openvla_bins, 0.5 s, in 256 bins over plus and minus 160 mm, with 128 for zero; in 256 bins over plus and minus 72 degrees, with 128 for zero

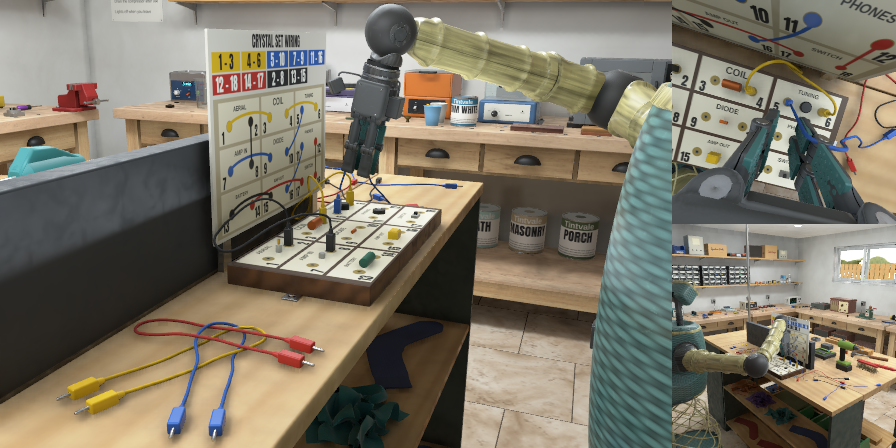R 43 -108 1154, -21 92 33, 36 -24 90, 24. Base. Camera 1219, 2 -96 -27

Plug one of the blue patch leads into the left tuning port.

134 111 122 126 130 122 55 128 128 128
